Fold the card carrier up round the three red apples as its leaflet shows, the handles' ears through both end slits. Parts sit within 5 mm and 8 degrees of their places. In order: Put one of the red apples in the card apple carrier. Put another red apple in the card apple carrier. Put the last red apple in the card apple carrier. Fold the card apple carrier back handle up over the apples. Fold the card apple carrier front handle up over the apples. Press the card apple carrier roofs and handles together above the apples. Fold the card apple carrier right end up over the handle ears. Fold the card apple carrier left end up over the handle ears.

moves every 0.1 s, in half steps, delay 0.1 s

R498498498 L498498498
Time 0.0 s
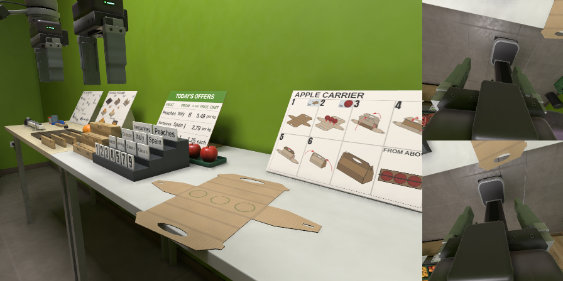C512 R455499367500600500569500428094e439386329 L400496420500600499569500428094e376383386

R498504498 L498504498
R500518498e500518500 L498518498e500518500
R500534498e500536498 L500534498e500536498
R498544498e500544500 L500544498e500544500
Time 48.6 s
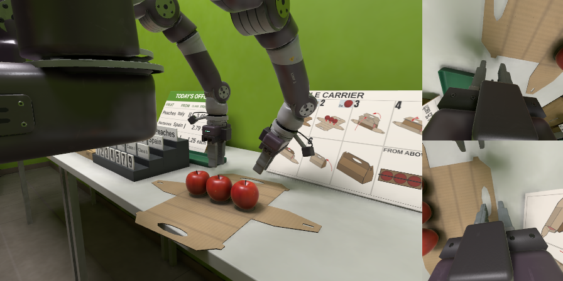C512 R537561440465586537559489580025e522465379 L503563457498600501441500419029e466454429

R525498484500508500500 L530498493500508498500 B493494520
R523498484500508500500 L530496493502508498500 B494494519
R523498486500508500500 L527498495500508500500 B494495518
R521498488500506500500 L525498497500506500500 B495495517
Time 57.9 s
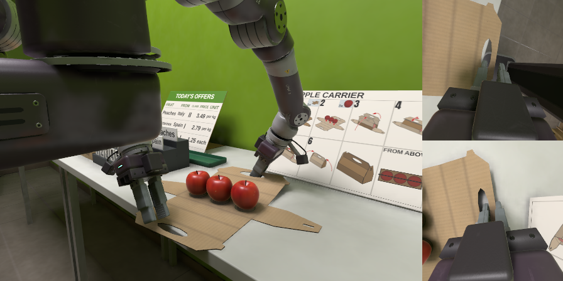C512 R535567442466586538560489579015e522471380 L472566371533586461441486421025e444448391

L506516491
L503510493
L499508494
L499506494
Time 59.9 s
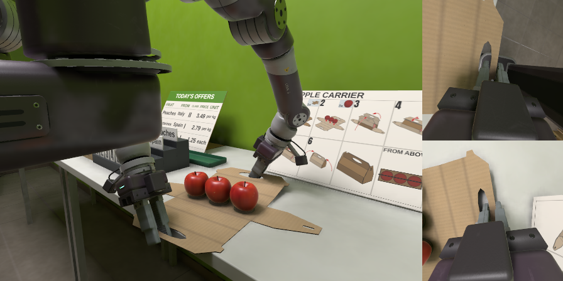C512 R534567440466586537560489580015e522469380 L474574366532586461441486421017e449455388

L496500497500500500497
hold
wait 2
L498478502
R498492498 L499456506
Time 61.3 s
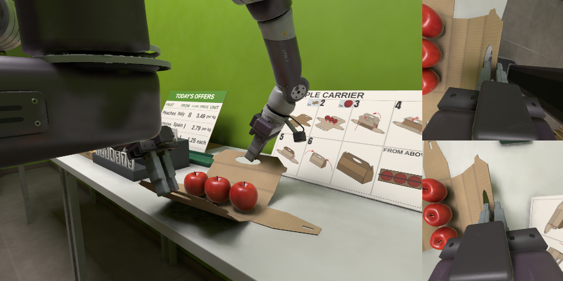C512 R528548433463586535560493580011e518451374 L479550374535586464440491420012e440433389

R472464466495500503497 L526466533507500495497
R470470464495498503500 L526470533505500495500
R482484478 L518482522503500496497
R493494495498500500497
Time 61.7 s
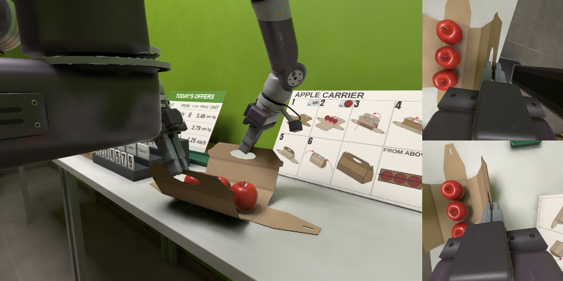C512 R523543427462587532560496580006e514444370 L484544380537587467440495420005e440428392

R498498500500500500500
hold
L496498497500500500500
hold
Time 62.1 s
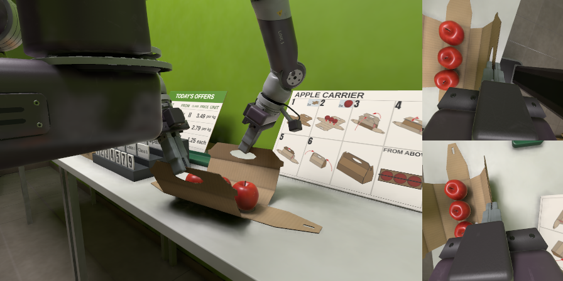C512 R523543426461587532560497580002e514444370 L485544380538587468440496420005e440429391

R498498498500500500500 L498498500500500500500
R492492490 L505492507
R484486479500500500500 L515486519502500498500
R477484469498500502500 L522484526503500496500
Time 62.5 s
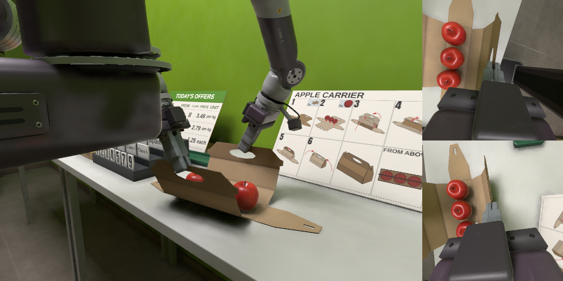C512 R522541424461587531559498580001e513442369 L486543383538587468440497420004e440428392

R476486467 L522486526503500496500
R482492476498500502500 L515492519502500498497
hold
hold
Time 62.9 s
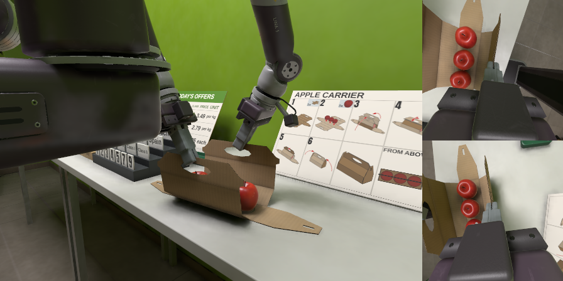C512 R519539420461587531560498580001e512438366 L489541387540587470440499420001e441427394

hold
hold
hold
R485498483 L512496514
R473496469498500502500 L523494529502500498500
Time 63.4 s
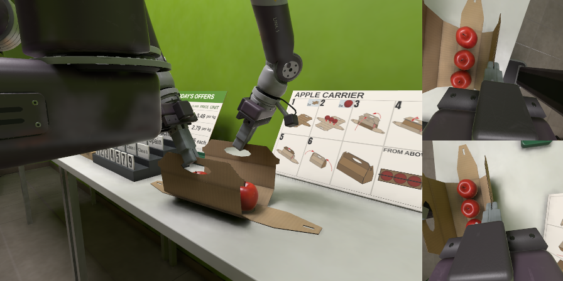C512 R518539420461587531560499580001e512438366 L490541387540587470441499420001e441427394

R469498462495500505500 L526496533505500495500
R469502460490500508500 L528500534507500493500
R470508464488500510500 L526506533512500490500
R473514469483500513500 L525510531516500489500
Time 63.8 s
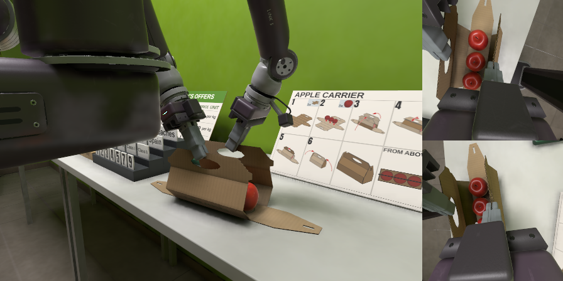C512 R513538412459587528560502580002e509434363 L495540394542587473441503420001e443428397

R478516474483500515500 L520510524517500487500
R483514481483500513500 L515508517517500487500
hold
R493504495
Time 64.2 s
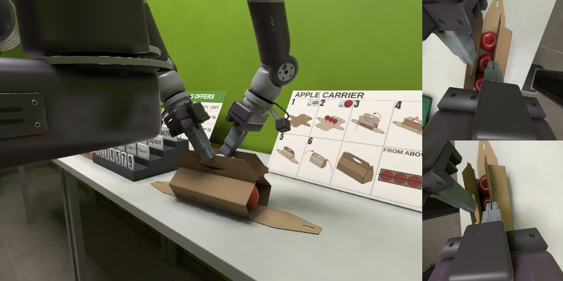C512 R510541408452586519559515579002e511436365 L499543399548586481441516421001e441432396

hold
hold
hold
L502500498502502498513
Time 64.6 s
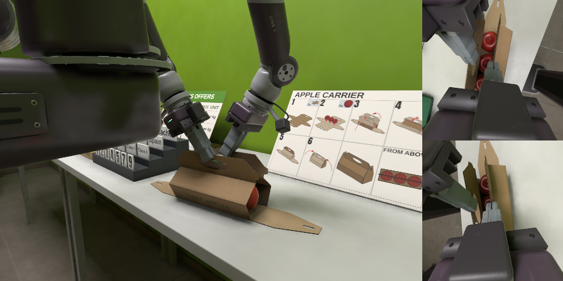C512 R509541408452586519559516579002e511436365 L499543399549586482441516421001e440432396

hold
hold
R496502497498500502500
L491492506502498498516
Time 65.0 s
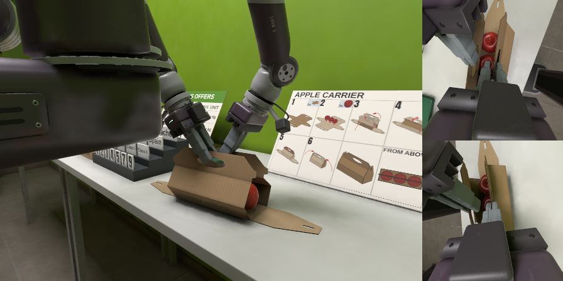C512 R509541408452586518559516579001e511437365 L499543399549585482441517421014e440432396

L480482519507498497500
L477476524508500500506e470482496
L481478523510498502500
L483484523509498506540
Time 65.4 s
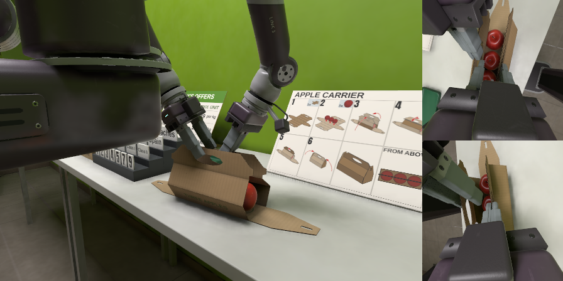C512 R509541408451585519559517579002e511437365 L495539404550586488442522421036e435429395

L492486523505500505540
L494492521504500503527
L496496520
L493500515499500506500
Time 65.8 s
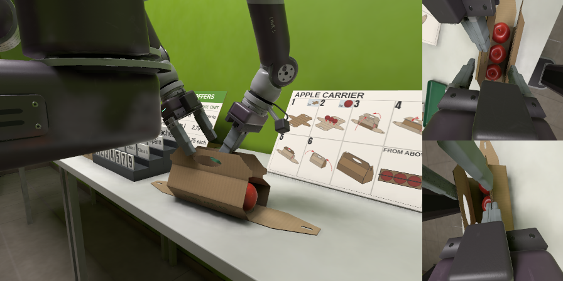C512 R509541408451585519559517579001e511437365 L494537409548587490442523422094e435427397

L492504509498498512500
L493510507499498518500
L491516506497498528500
R500496500502498498500 L489520506498498532500
